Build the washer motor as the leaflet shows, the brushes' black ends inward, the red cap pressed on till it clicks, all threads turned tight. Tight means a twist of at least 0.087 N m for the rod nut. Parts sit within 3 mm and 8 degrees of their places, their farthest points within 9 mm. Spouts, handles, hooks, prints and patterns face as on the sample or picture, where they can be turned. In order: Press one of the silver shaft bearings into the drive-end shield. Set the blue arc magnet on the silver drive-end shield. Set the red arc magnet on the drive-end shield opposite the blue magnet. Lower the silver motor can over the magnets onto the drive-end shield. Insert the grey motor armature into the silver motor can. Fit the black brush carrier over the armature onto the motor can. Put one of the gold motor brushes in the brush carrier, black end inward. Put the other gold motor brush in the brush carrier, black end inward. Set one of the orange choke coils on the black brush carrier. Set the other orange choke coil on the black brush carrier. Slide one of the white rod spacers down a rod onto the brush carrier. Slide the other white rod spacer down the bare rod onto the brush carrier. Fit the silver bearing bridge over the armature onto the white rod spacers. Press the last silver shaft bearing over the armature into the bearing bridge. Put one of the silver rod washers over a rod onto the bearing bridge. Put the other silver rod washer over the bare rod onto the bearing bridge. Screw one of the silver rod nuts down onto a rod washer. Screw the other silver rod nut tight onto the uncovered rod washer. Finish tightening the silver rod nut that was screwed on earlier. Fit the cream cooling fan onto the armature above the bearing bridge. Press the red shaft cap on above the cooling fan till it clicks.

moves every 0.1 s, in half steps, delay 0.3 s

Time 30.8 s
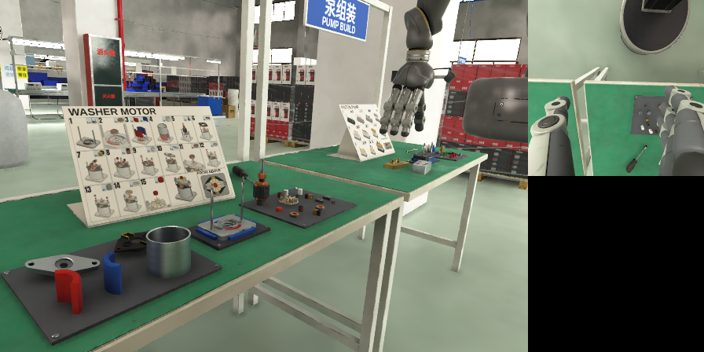C514 R606525505500600500431500428152t500408676i530590678m500590678r470590678e612385436

hold
B502500505
B507500518
R498500500 B514500535
B520501550
R494500500 B524501561
B526502564
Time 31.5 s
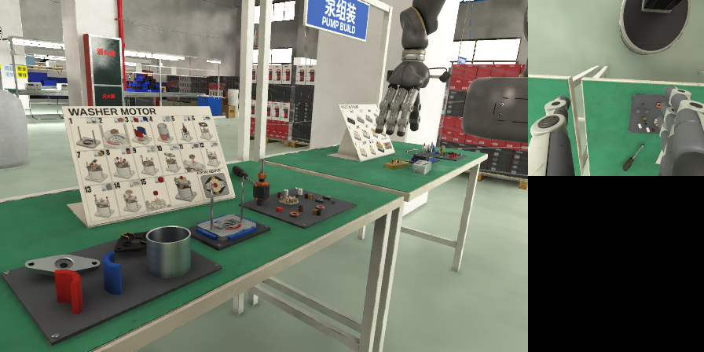C514 R600524505499600500434500425152t500408676i530590678m500590678r470590678e610385436

B525502563
B523501557
B519501545
R504500500 B513501532
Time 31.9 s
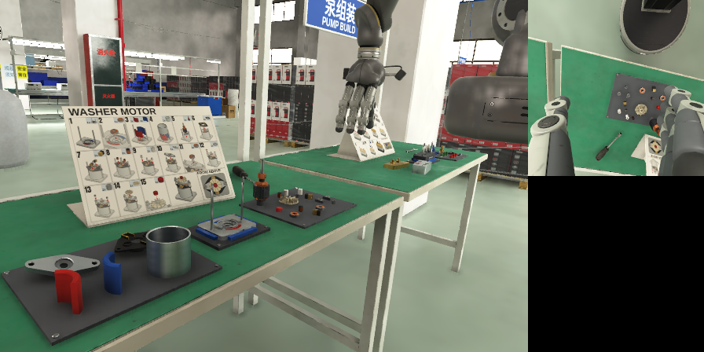C514 R567524505500600500449500414152t500408676i530590678m500590678r470590678e592385439

B506500516
R506500500
hold
hold
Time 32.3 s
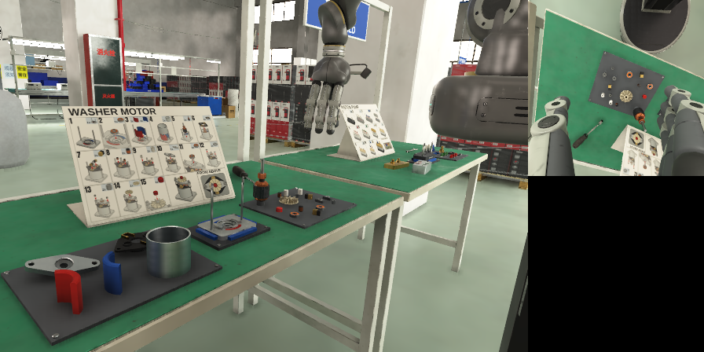C514 R546525501500600500460500409152t500408676i530590678m500590678r470590678e577385438

hold
hold
hold
Ri500501499r500501499
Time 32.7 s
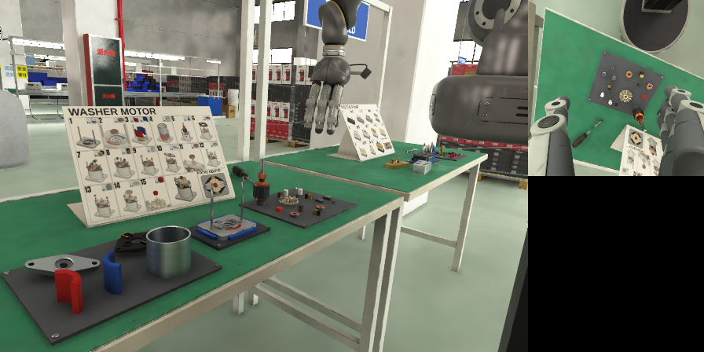C514 R547525501500600500460500408152t500408676i530590678m500590678r470590678e577385438

Ri500509496r500509496
Ri500517491r500517491
Ri500524487r500524487
Ri500519488r500519488
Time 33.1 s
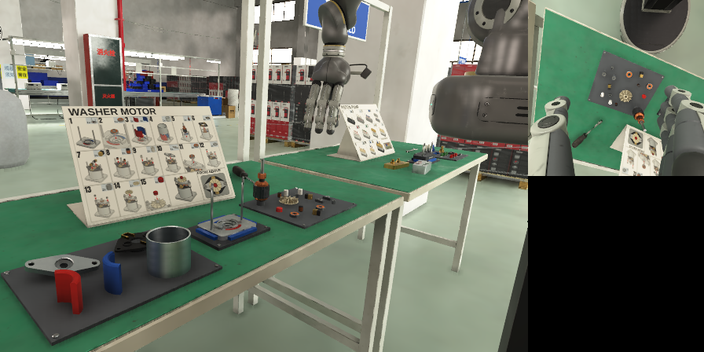C514 R547525501500600500460500409152t500408676i530591678m500590678r470591678e577385438

Ri500516489r500516489
Ri500512490r500512490
Ri500508493r500508493
Ri500505496r500505496
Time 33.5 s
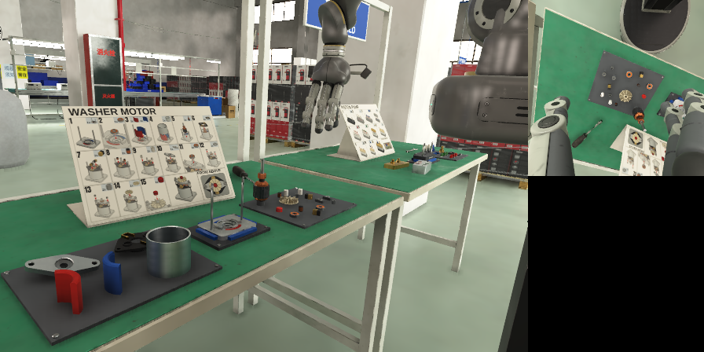C514 R547525501500600500460500409152t500407676i530614665m500590678r470614665e577385438

Rt500507500m500494500
R500500496t500512500m500488500
R500500494500502500500t500511500m500489500
R497500490t500510499m500490499
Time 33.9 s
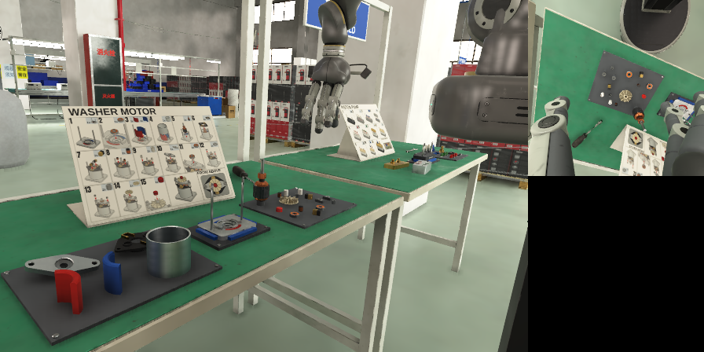C514 R547525501500600500460500409152t500407676i530624657m500590678r470624657e577385438

R497500486500502500500t500508499m500490499
R497500482500504500500t500507500m500489500
R497498480500506500500t500506500m500488500
R497498480500506500500t500507500m500488500
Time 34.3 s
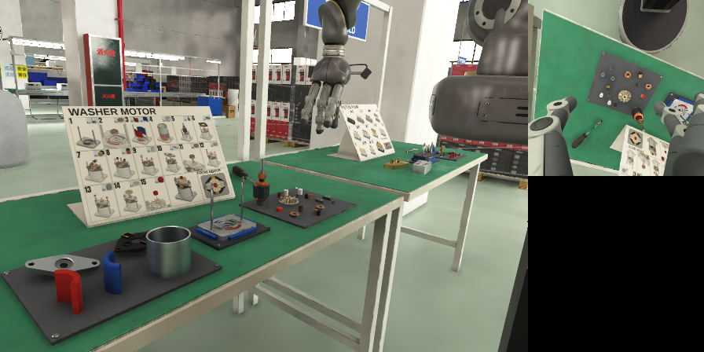C514 R547525499500600500459500409132t500421676i530624657m500576678r470625657e577385438

R497502480500504500500t500507500m500488500
R497506482500504500500t500508500m500488500
R497508482500506500500t500508499m500488500
R497512486500506500500t500509500m500488497
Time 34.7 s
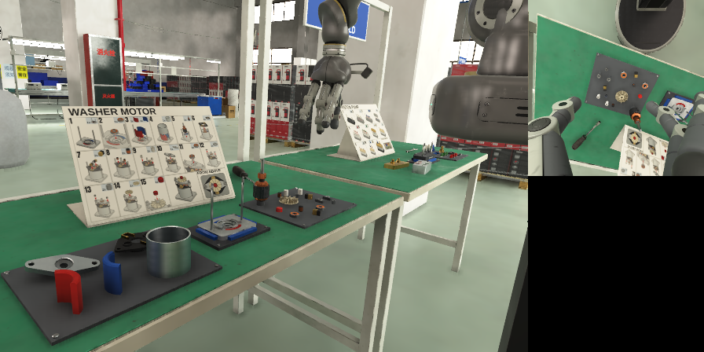C514 R546525495500600500455500411110t500429676i530624657m500562678r470624657e577383435

R497516488500506500500t500509500m500488492
R497518490500506500500t500510500m500488486
R498518492500506500500t500510500m500488485
R500520494500506500500t500510500m500489490
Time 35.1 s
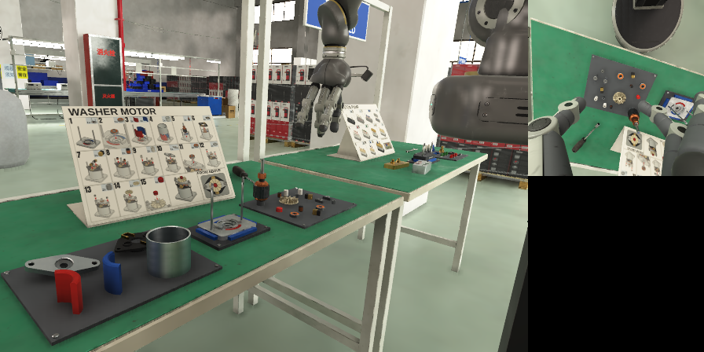C514 R546527492500600500451500413087t500437676i530624657m500547677r470624657e576383434

R500520494500506500500t500510497m500489495
R500520496500506500500t500512490m500490498
R500520496500506500500t500512486m500494499
R500520496500506500500t500511485m500496500
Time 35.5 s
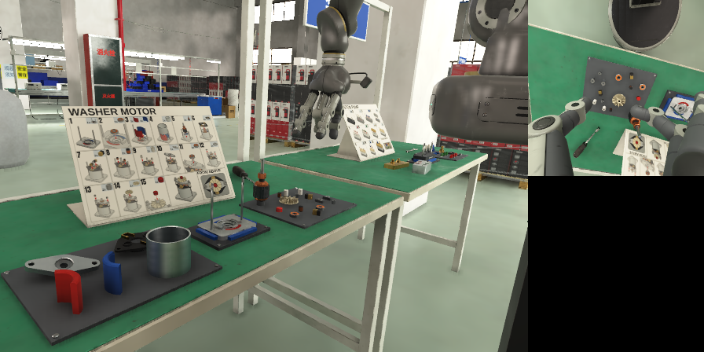C514 R545531490500600500447500415061t500448676i530624657m500532661r470624657e574384436

R500520496500508500500t500511489
R500520498500508500500t500508494m500499500
R500520498500506500500t500507498
R500520498500506500500t500505500
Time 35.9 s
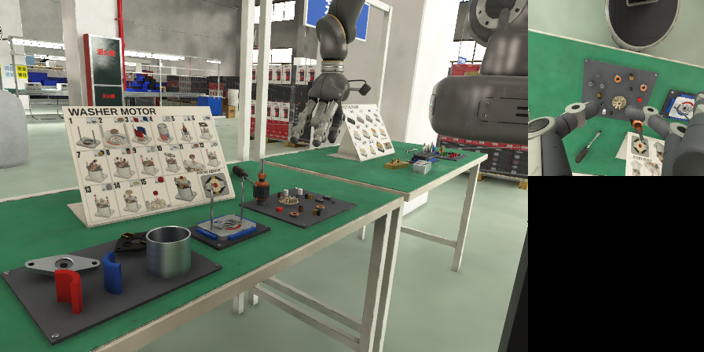C514 R545536489500600500443500418038t500463662i530624657m500524660r470624657e572386438

R500520498500506500500t500505501
R500520496500506500500t500504500i500499501m500497499r500499501
R498520498500506502500t500501500i500501500m500501500r500501500
R498520498500506502500t500501499i500499501m500496498r500499501
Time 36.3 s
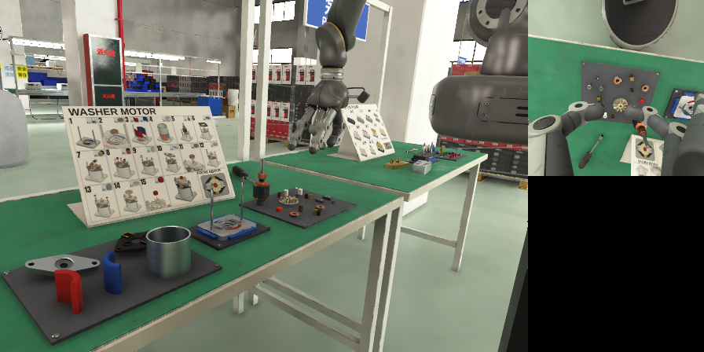C514 R545540489500600500438500421029t500471657i530624657m500524660r470624657e570388441

R500520498500506500500t500501500i500500499m500501500r500500499
R500520498500506500500
R500520500500506500500i500503497m500502501r500503497
R500520500500506500500
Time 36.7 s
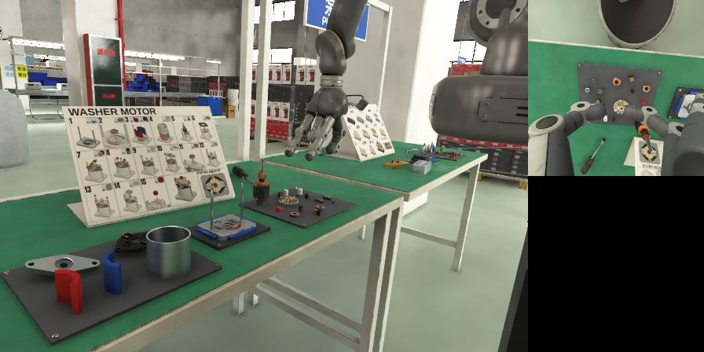C514 R545545488500600500435500424025t500473657i530624658m500522659r470624658e569390443

R500520498500506500500
R500520498500506500500
R500520500500506500500i500505496r500505496
R500520500502506500500
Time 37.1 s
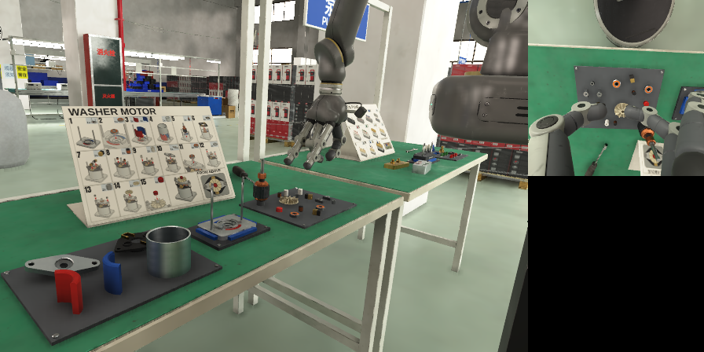C514 R545549488500600500431500427026t500474658i530621660m500523660r470621660e567393446

R500520500502506500500i500503497r500503497
R502520498500506500500
R502520500500506500500i500499500r500499500
R500520500500504500500
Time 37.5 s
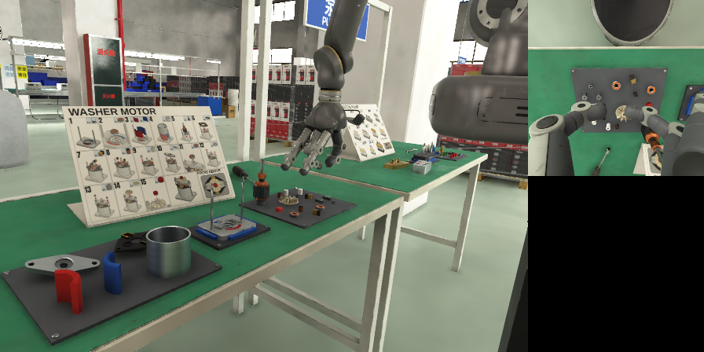C514 R545554488500600500428500431026t500474658i530625657m500523660r470625657e564396449

R500518500500504500500
R500514500i500501500r500501500
R500510500500502500500i500500501r500500501
R500508500i500500501r500500501
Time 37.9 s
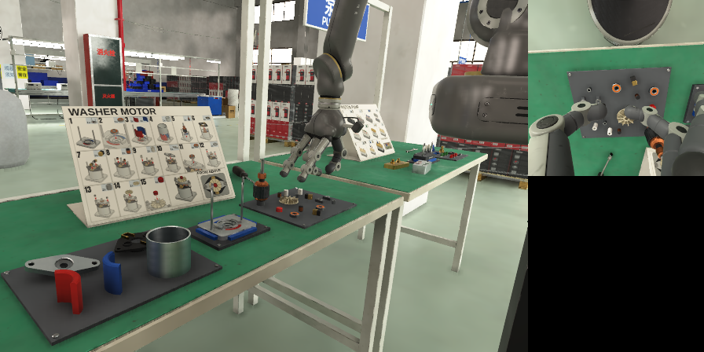C514 R545559488500600500425500434026t500474658i530624657m500523660r470624657e562399451

R500504500500502500500i500499501r500499501
R500502500
hold
hold
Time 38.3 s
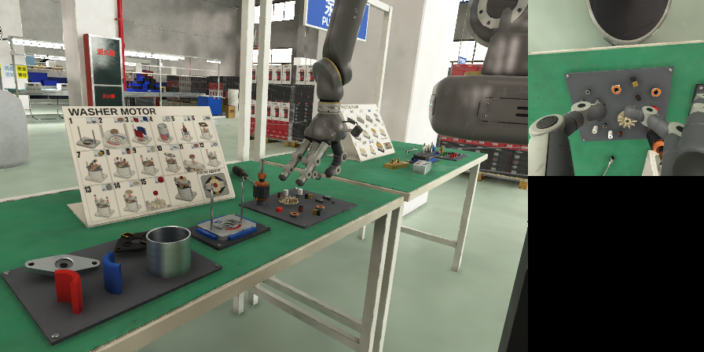C514 R545561488500600500424500435026t500474658i530625657m500523660r470625657e561400453

R498504498
R496514498
R496530498
R498544500500500502500
R500548500
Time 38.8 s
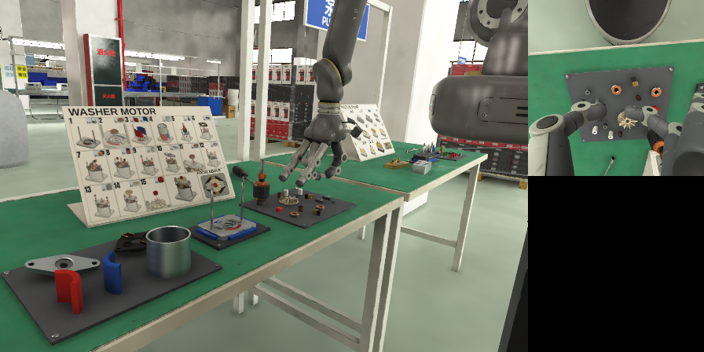C514 R545561488500600500424500435026t500474658i530624658m500523660r470624658e561401453

R500544500
R498532498
R498518498
R500506500
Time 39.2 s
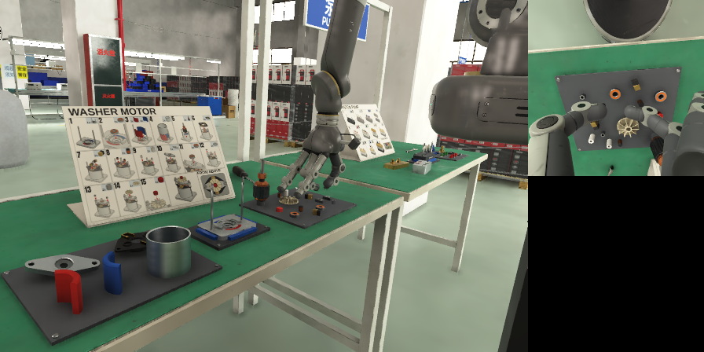C514 R544570488500600500424500435026t500474658i530624658m500523660r470624658e559407459

hold
hold
hold
R502508498
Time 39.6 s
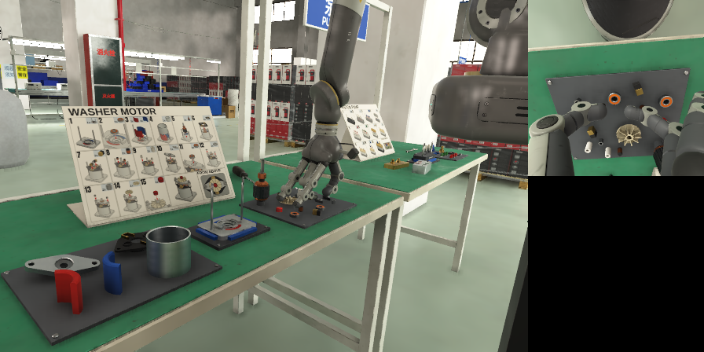C514 R544575487500600500424500435026t500474658i530624658m500523660r470624658e558411462

R502516498
R502522500
R502524500
R502522498
R500518500
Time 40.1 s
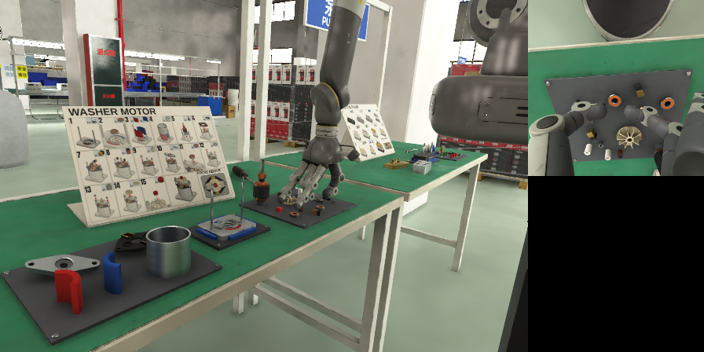C514 R544576487499600500424500435026t500474658i530624658m500523660r470624658e558412463

R500512502
R500508500
hold
hold
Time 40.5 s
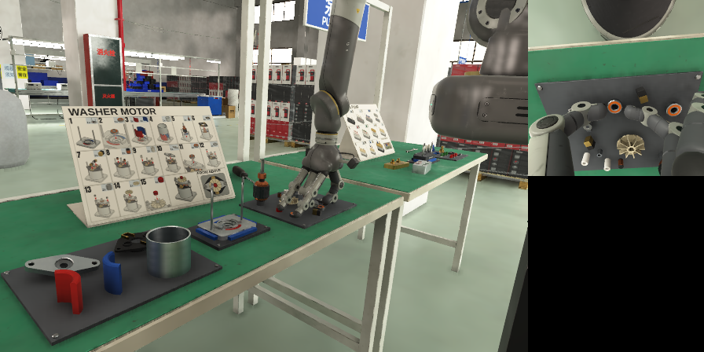C514 R544581487500600500424500435026t500474658i530624658m500523660r470624658e556416465

Rt500504500m500496500
Rt500505500m500495500
hold
Rt500504500m500495500
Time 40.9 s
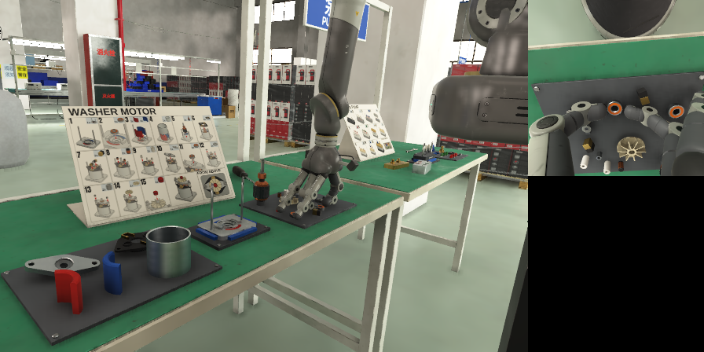C514 R544582487499600500424500435026t500474658i530624658m500523660r470624658e556417466

Rt500498500m500500501
Rt500501499i500499500m500496498r500499500
R500502500t500504497i500496503m500492495r500496503
Rt500503498i500494505m500493496r500494505
Rt500505498i500495504m500492497r500495504
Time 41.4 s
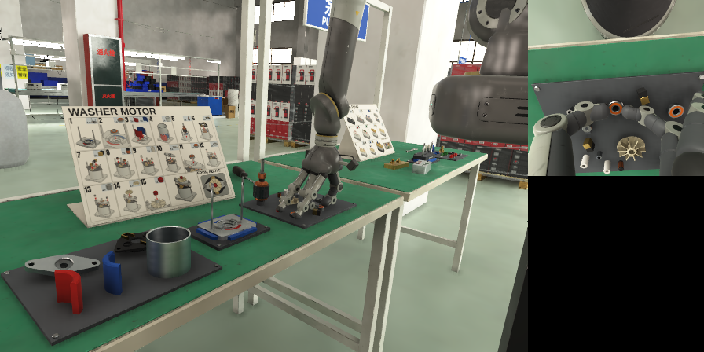C514 R544582487499600500424500435018t500478658i530624658m500519660r470624658e556417466

Ri500497502m500491496r500497502
Rt500506497i500497502m500490496r500497502
R502502500502500498500t500507497i500497502m500489495r500497502
R502502502
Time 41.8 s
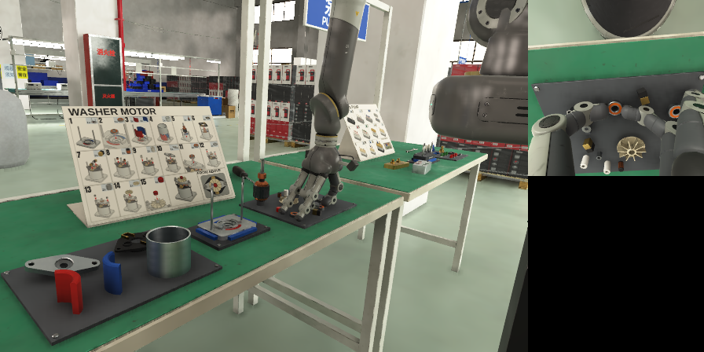C514 R544582487499600500424499435018t500477658i530615665m500518660r470615665e556417466

Rt500508496i500497502m500488494r500497502
R504502502
R504496502
R502486502i500497502r500498501
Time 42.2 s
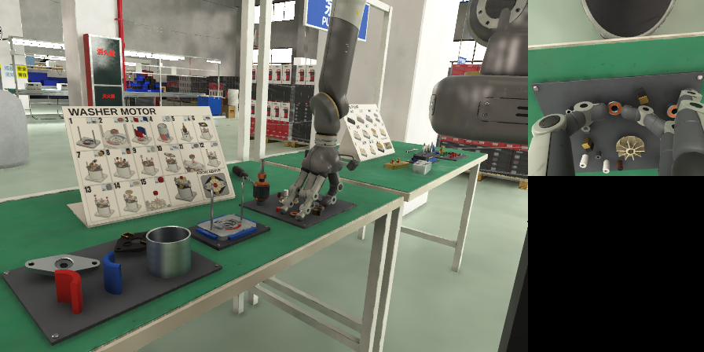C514 R544582487499600500424499435017t500477658i530612668m500518660r470611668e557417466

R500470500
R500450498
R498426496500506500500e505442452
R492410494500514500500e506432438
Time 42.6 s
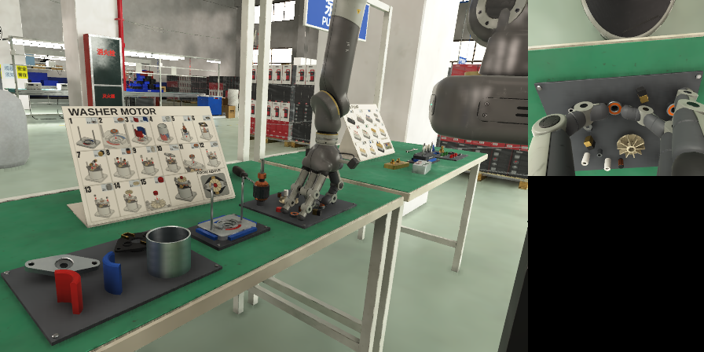C514 R544580487499600500424499435017t500477658i530607671m500518660r470606671e557416465

R481406487500520498500
R469408478500524498500
R452418469500526500500
R440432459498528500500
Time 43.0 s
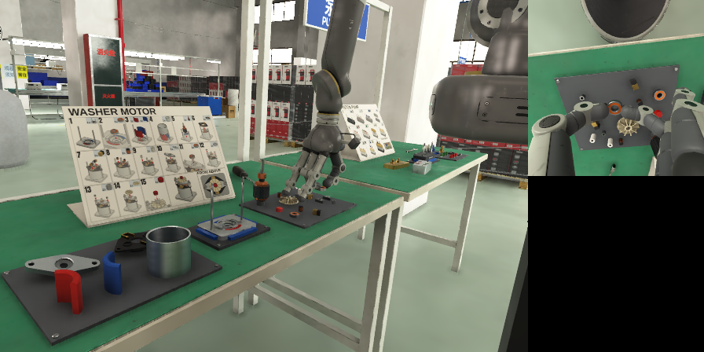C514 R544565487499600501421500439017t500477658i530604673m500518660r470603674e559403455

R429450450498530498500
R421464446500530498500
R417478445500530498500
R417488443500530500500
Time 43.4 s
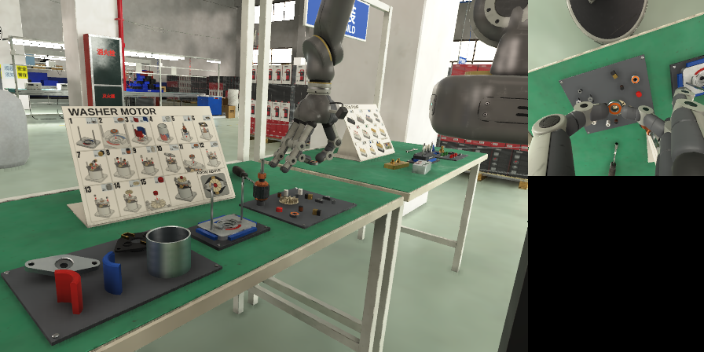C514 R534547480499600501410500456017t500477658i530604673m500518660r470603674e557392437

R415498443500530500500
R414504441498530500500
R417514443498528500500t500509495m500489495r500505497
R419522445500528502500
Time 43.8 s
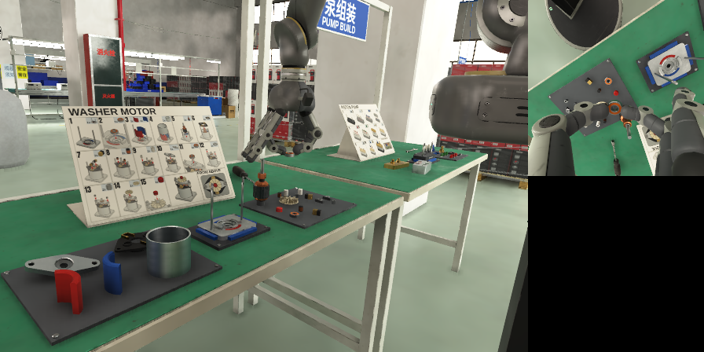C514 R516541468501600501402501478017t500477658i530604673m500518660r470603674e549390424

R423536446500528502500
R429550450500528500500e436548466
R442568461500526500500
R454582471500524502500
